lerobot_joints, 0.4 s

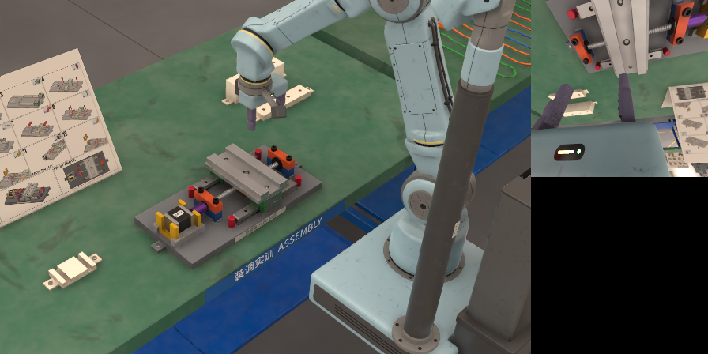R joints -8 15 10 117 -19 57 6, 452 120 192, 0 0 -100, 0 100 0, 72. Torso joints 526. Base. Camera -554 1141 1217, 53 -56 -63, -70 -71 4
{"j1.pos": -8.5, "j2.pos": 15.1, "j3.pos": 10.2, "j4.pos": 116.6, "j5.pos": -18.6, "j6.pos": 56.6, "j7.pos": 5.8, "grip.pos": 100, "t1.pos": 526.4, "forward.pos": 0.0, "left.pos": 0.0, "turn_left.pos": 0.0}

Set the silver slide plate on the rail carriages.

{"done": true}
